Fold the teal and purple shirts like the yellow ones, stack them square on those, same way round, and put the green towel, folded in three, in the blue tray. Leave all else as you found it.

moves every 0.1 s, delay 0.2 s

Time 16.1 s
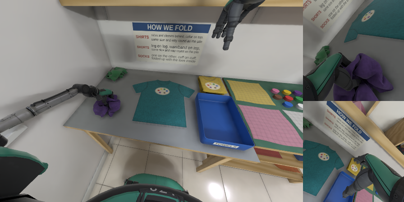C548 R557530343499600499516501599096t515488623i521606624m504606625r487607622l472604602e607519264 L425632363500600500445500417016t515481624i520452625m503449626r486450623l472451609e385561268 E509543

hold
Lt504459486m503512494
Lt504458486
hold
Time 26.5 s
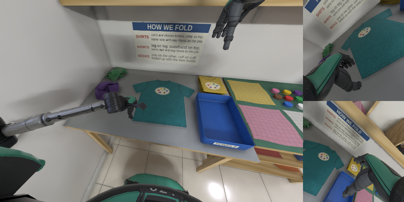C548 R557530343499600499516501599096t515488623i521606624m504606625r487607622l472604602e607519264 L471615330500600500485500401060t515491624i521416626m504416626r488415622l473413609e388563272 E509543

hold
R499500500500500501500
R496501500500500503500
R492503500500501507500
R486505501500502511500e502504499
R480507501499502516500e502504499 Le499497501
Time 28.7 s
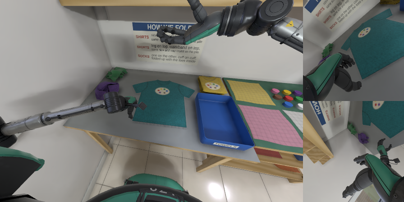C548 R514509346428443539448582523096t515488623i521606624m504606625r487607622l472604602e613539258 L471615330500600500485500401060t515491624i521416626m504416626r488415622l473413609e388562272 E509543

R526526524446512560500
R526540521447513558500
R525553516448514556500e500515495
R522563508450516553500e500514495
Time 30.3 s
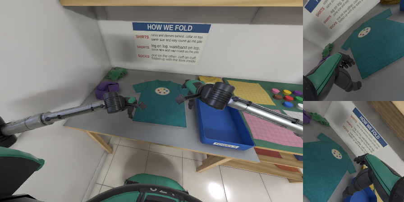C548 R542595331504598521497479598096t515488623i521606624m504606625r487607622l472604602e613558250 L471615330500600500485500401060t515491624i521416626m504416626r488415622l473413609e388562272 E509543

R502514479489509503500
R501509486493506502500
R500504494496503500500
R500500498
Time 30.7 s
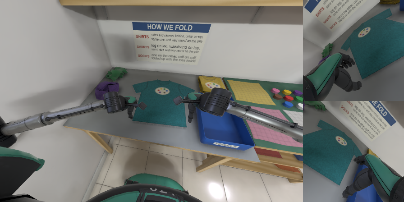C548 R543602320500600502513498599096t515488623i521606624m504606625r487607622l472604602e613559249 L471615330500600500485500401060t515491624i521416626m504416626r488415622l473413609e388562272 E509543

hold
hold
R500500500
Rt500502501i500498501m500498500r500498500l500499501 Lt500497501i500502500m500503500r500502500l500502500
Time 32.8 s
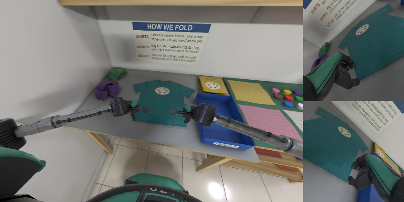C548 R543623322500600500515500599029t516527623i521570625m504573624r488574622l472576609e610566249 L472625332500600500485500401038t515480625i521427625m504426625r488426622l473424609e392567273 E509543

R500515502 L500513501
R500516501 L501513501
R500516500 L501513500
R500513499 L500510500
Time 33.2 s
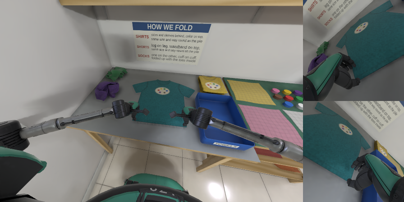C548 R543629323500600500515500599037t515521624i521573625m504574625r488574622l472576609e609568248 L473630333500600500485500401038t515480625i521427625m504426625r488426622l473424609e393569272 E509543

R500509500 L500507500
R500505500 L500504500
hold
hold
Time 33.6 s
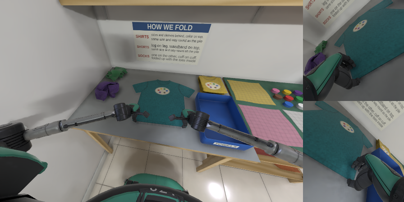C548 R543634323500600500515500599037t515521624i521573625m504574625r488574622l472576609e608570248 L473634333500600500485500401038t515480625i521427625m504426625r488426622l473424609e393570272 E509543

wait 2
R500501500 L500500500
L500501500
R500502500 L500502500
R500502500 L500503500
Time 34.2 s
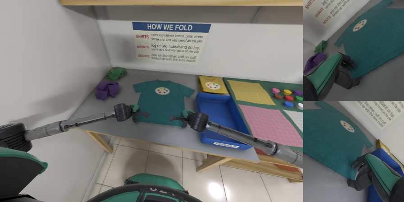C548 R543635323500600500515500599037t515521624i521573625m504574625r488574622l472576609e608570248 L473635333500600500485500401038t515480625i521427625m504426625r488426622l473424609e393570272 E509543

hold
hold
Rt500503500i500498500m500498500r500497500l500498500 Lt500495499i500502500m500503500r500503500l500502500
R500502500t500505500i500496500m500495500r500495500l500495500 Lt500493499i500504500m500505500r500505500l500504500
Ri500496500r500495500 Lr500505500l500504500
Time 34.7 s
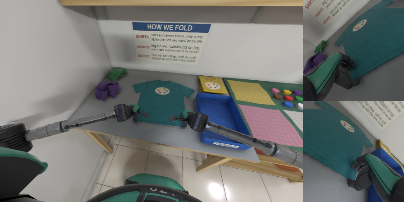C548 R543635323500600501515499599037t515521624i521573625m504573625r488574622l472575609e608570248 L473635333500600501485501401038t515480625i521427625m504427625r488426622l473424609e394571272 E509543

Rt500504500i500496500m500496500r500495500l500495500 Lt500496500i500504500m500505500r500505500l500504500
Rt500504500i500496500m500496500r500495500l500495500 Lt500497500i500504500m500505500r500505500l500504500
Ri500496500m500496500r500495500l500495500 Li500504500r500505500l500505500
Rt500504500i500495500m500496500r500495500l500495500 Lt500497500i500504500m500505500r500505500l500505500
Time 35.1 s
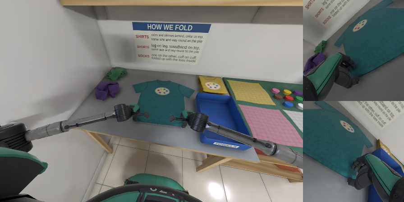C548 R543635323500600501515499599028t515526624i521569625m504569625r488567622l472570609e608570248 L473635333500600501485501401026t515473624i521431625m504432625r488432622l473429609e394571272 E509543

Rt500504500i500495500m500496500r500495500l500494500 Lt500497500i500504500m500505500r500506500l500505500
Rt500504500i500495500m500496500r500495500l500494500 Lt500497500i500504500r500506500l500505500
Rt500504500i500495500m500496500r500495500l500494500 Lt500497500i500504500m500505500r500506500l500505500
Rt500504500i500495500m500496500r500495500l500494500 Lt500497500i500504500m500505500r500506500l500505500
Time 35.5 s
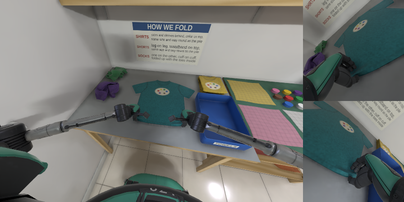C548 R543635323500600501515499599019t515530624i521565625m504564625r488561622l472563609e608570248 L473635333500600501485501401018t515470624i521436625m504438625r488439622l473435609e394571272 E509543

Rt499504500i500495500m500496500r500495500l500494500 Lt500497500i500504500r500506500l500505500
Rt499504500i500495500m500496500r500495500l500494500 Lt500496500i500504500m500505500r500506500l500506500
Rt500504500i500494500m500495500r500494500l501494500 Lt500496500i500504500m500505500r500506500l500506500
Rt500505500i500494500m500495500r500494500l501494500 Lt500496500i500504500m500505500r500506500l500506500
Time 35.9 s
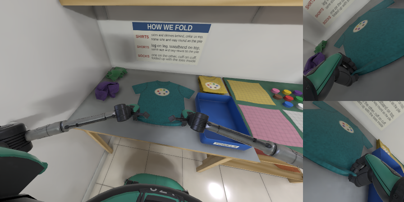C548 R543635323500600501515499599009t515535624i521559626m504559625r488555622l472555609e608570248 L473635333500600501485501401010t515466624i521441625m504442625r488447622l473441609e394571272 E509543

Rt500505500i500494500m500495500r500494500 Lt500496500i500504500m500505500l500506500
Rt500506500i500493499m500495500 Lt500495500i500505500m500505500l500505500
Rt500507500i500492498m500494500 Lt500494500i500505500m500505500
Rt500509499i500497499m500494499 Lt500493499i500506499m500501499
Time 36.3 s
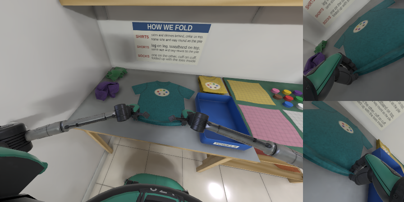C548 R543635323500600501515499599002t515537625i521555627m504555626r487548622l473549610e608570248 L473635334500600501485501401003t515464625i521444626m504447626r488453622l473449610e394571272 E509543

Rt501504499m500494499 Lt500497499i500507498
Rt502516494i499490496m500495497 Lt500490497i500505498m500503498
Rt503528488i498483494m501492496 Lt502479492i499510496m500507497
Rt505538481i498478490m501490494 Lt503468486i498516493m500510496
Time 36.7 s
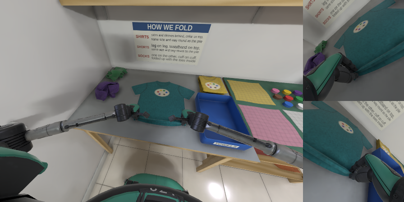C548 R543635323500600501515499599000t514538626i521554626m504551626r488547622l473548610e608570248 L473635334500600501485501401001t515463625i521448626m504447625r488453622l473451610e394571272 E509543

Lt504465482i498518491m501511495
Lt504466483
Rt505536482 Lt505466483
hold
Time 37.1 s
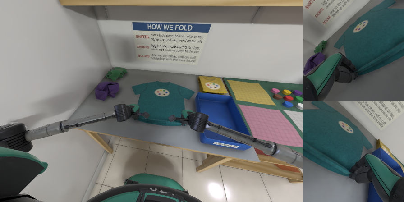C548 R543635323500600501515499599000t514540625i521553626m503551626r488547622l473548610e608570248 L473635333500600501485501401000t515460625i520447626m504450625r488453622l473451610e394571272 E509543

hold
R500497500 L500497500
R500490500 L500490500
R499481502 L499481502e496490503
R497474504 L498474503
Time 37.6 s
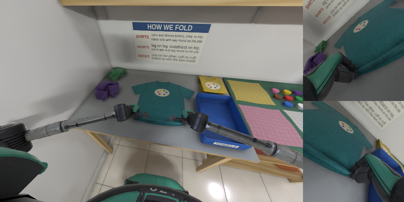C548 R543634323500600500515500599000t514540625i521553626m503551626r488547622l473548610e608570248 L473634333500600500485500401000t515460625i521447626m505450625r488453622l473451610e393570272 E509543

R495471505 L495471505
R494471506e500491511 L494472506
R493472508e498491513 L492473508
R492472509 L492472509
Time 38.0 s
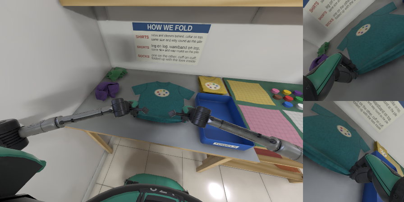C548 R542625324500600501515499599000t514540625i521553626m503551626r488547622l473548610e608567251 L472625335500600500485500401000t515460625i521447626m505450625r488453622l473451610e391566273 E509543

R491472509 L491472510
R492473509 L491473509
R493478507 L492478507
R496483506 L494483505
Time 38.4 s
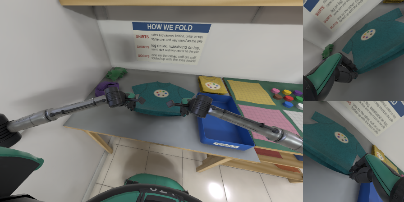C548 R539613328500600500515500599000t514540625i521553626m503551626r488547622l473548610e607564256 L468613338500600500485500401000t515460625i521447626m505450625r488453622l473451610e389561274 E509543

R497492502 L497491503
R499497501
hold
hold
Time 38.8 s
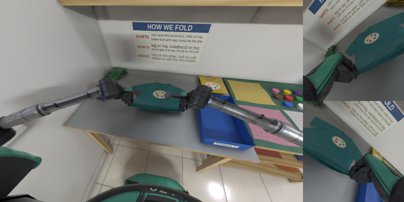C548 R537608330500600500515500599000t514540625i521553626m503551626r488547622l473548610e606563258 L466608340500600500485500401000t515460625i521447626m505450625r488453622l473451610e388559274 E509543

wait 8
R498491502 L498492502
R496482504501500500500 L495483504501500499500
R492471507502500500500 L491471507502500499500
R490465509502500499500e493488516 L488464509502500500500
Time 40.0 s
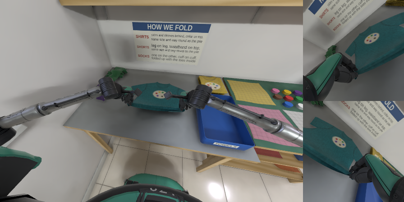C548 R536606330500600500515500599000t514540625i521553626m503551626r488547622l473548610e605563259 L466606341500600501485501401000t515460625i521447626m505450625r488453622l473451610e387558274 E509543

R488460511503500499500e491485519 L488460511502500500500
R489459512503500499500 L487459512502500500500
R489460511502500500500 L488460511503500499500e495483500
R490459509502500500500 L489459509503500499500
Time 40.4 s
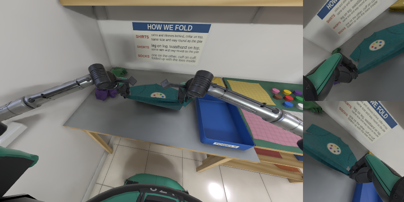C548 R533592334501600504515496599000t514540625i521553626m503551626r488547622l473548610e602558266 L462592345501600504485504401000t515460625i521447626m505450625r488453622l473451610e385552274 E509543

R493459507503500500500 L492460507503500500500
R495459504503500499500 L494459504502500500500
R497459501503500499500 L497459501502500500500
R499459497503500500500 L498458497503500499500
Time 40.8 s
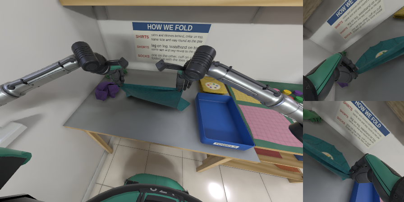C548 R529575338501600508515492599000t514540625i521553626m503551626r488547622l473548610e598552272 L458576349501600508485508401000t515460625i521447626m505450625r488453622l473451610e384547274 E509543

R499458493503500500500e499481506 L499458493503500500500
R499457490503500500500 L498457490503500500500
R498457487503500499500 L498457487502500500500
R498458484e499474505 L497458484502500499500
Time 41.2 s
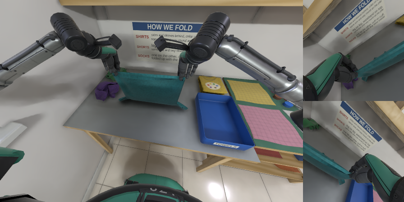C548 R528559337501599512515488598000t514540625i521553626m503551626r488547622l473548610e597545274 L457559347502599511485512402000t515460625i521447626m505450625r488453622l473451610e384543276 E509543

R497459482502500499500e503466502 L497459482503500499500
R497461481503500500500e506459497 L497461481503500500500
R497464479e506458494 L497464479502500500500
R498468477501500500500e506461492 L497467478501500500500
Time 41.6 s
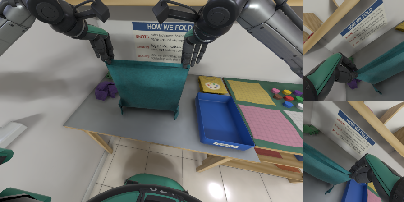C548 R527542331502599515515485598000t513540625i521553626m503551626r488547622l473548610e597533275 L456542341503599515486516402000t515460625i521447626m505450625r488453622l473451610e384539276 E509543

R497472473e506463490 L496472474501500500500
R495474469e504462487 L496475469
R495475465e505463485 L494476465
R494477463e503463483 L494477463
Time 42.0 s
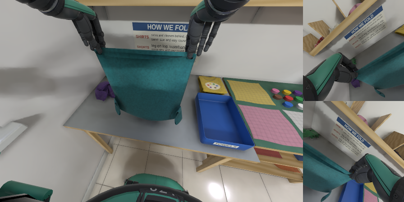C548 R526530321502598517515483597000t513540625i521553626m503551626r488547622l473548610e599517271 L455530332503598518486518403000t515460625i521447626m505450625r488453622l473451610e383534275 E509543

R495482469e502469484 L495482468
R497486478e501476486 L497487477
R499492489e501487492 L498493489
L499497497
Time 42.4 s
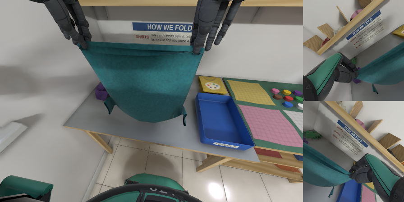C548 R524522308502598518515482597000t513540625i521553626m503551626r488547622l473548610e600504265 L453522319503598518486518403000t515460625i521447626m505450625r488453622l473451610e382531274 E509543

hold
hold
hold
hold
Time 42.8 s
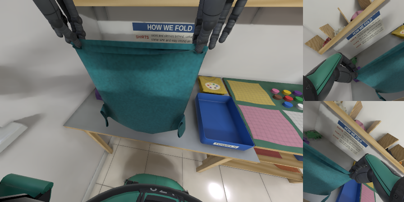C548 R524520306502599517515483597000t513540625i521553626m503551626r488547622l473548610e600503264 L452521317503598517486518403000t515460625i521447626m505450625r488453622l473451610e382531273 E509543

hold
hold
hold
hold
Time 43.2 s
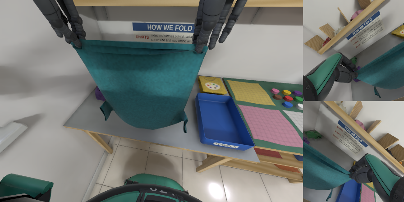C548 R524520306502599517515483597000t513540625i521553626m503551626r488547622l473548610e600504265 L452521317503598517486518403000t515460625i521447626m505450625r488453622l473451610e382531273 E509543

hold
hold
hold
hold
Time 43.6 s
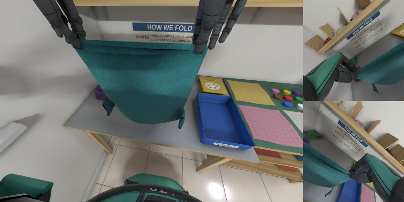C548 R524520306502599517515483597000t513540625i521553626m503551626r488547622l473548610e600504264 L452521317503598517486518403000t516460625i521447626m505450625r488453622l473451610e382531273 E509543

hold
hold
hold
hold
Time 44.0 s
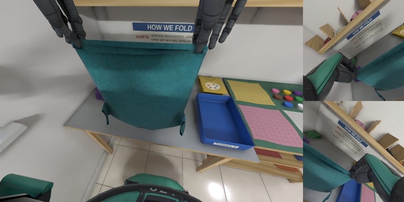C548 R524520306502599517515483597000t513540625i521553626m503551626r488547622l473548610e600504264 L452521317503598517486518403000t516460625i521447626m505450625r488453622l473451610e382531273 E509543

hold
hold
hold
hold
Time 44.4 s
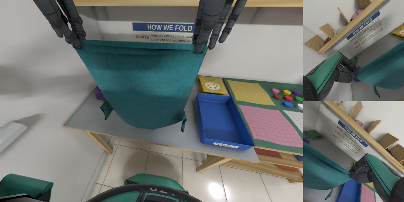C548 R524520306502599517515483597000t513540625i521553626m503551626r488547622l473548610e600504264 L452521317503598517486518403000t516460625i521447626m505450625r488453622l473451610e382531273 E509543

hold
hold
hold
hold
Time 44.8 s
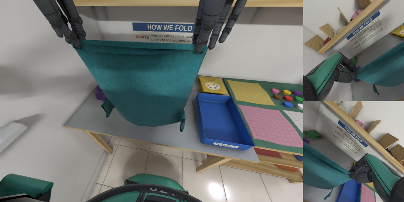C548 R524520306502599517515483597000t513540625i521553626m503551626r488547622l473548610e600504264 L452521317503598517486518403000t516460625i521447626m505450625r488453622l473451610e382531273 E509543

hold
hold
hold
hold
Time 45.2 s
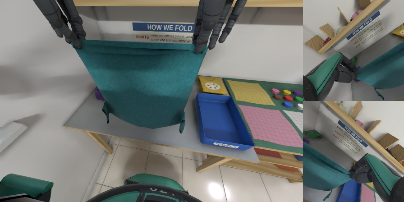C548 R524520306502599517515483597000t513540625i521553626m503551626r488547622l473548610e600504264 L452521317503598517486518403000t516460625i521447626m505450625r488453622l473451610e382531273 E509543

hold
hold
hold
hold
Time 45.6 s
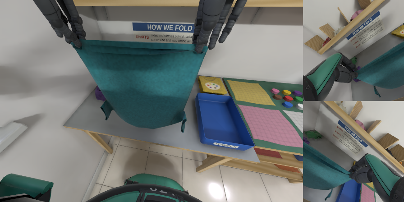C548 R524520306502599517515483597000t513540625i521553626m503551626r488547622l473548610e600504264 L452521317503598517486518403000t516460625i521447626m505450625r488453622l473451610e382531273 E509543

hold
hold
hold
hold
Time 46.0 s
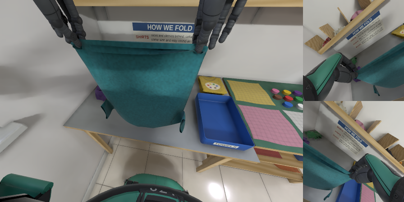C548 R524520306502599517515483597000t513540625i521553626m503551626r488547622l473548610e600504264 L452521317503598517486518403000t516460625i521447626m505450625r488453622l473451610e382531273 E509543

hold
hold
hold
hold
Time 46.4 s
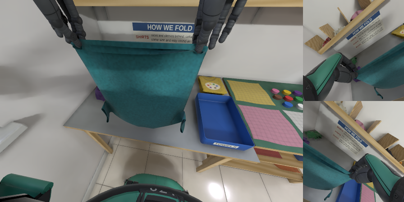C548 R524520306502599517515483597000t513540625i521553626m503551626r488547622l473548610e600504264 L452521317503598517486518403000t516460625i521447626m505450625r488453622l473451610e382531273 E509543

hold
hold
hold
hold
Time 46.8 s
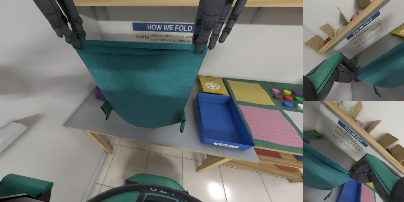C548 R524520306502599517515483597000t513540625i521553626m503551626r488547622l473548610e600504264 L452521317503598517486518403000t516460625i521447626m505450625r488453622l473451610e382531273 E509543

hold
R499501492498500500500e501494495 L499501492498500500500e496495494
R497503483495500500500e502488490 L498503483495500501500e495492488
R496505472492500501500e503483485 L496505472491500501500e493490487
R495508467489500502500e503482483 L495507467489500502500e493491486
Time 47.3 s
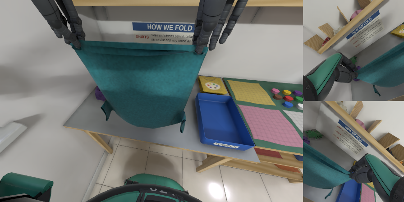C548 R523521303502599514515486598000t513540625i521553626m503551626r488547622l473548610e600501262 L452521314502599514486515402000t516460625i521447626m505450625r488453622l473451610e381529271 E509543

R496515475490500502500e504487486 L496515475490500501500
R498522489493500501500e504498494 L498522489493500501500
R500526503496500500500e505506501 L500527504495500501500
R502528513 L502528513
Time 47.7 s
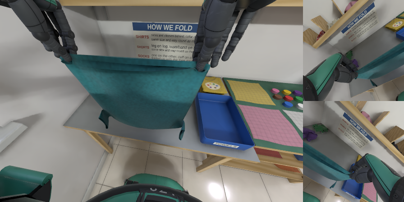C548 R522527294500600502515498599000t513540625i521553626m503551626r488547622l473548610e602496258 L450527304501600502486502401000t516460625i521447626m505450625r488453622l473451610e378527265 E509543

R504524523 L504524523
R505520529 L505520529
R505516534 L505517534
R506516537 L505516537
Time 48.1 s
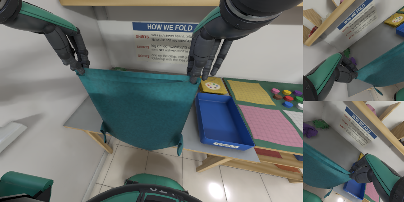C548 R523537301500600500515500599000t513540625i521553626m503551626r488547622l473548610e603501260 L452537311500600499485499401000t516460625i521447626m505450625r488453622l473451610e377530264 E509543

R505518536 L505518536
R505519533 L505519533
R504520530 L505520530
R505521529 L505521529
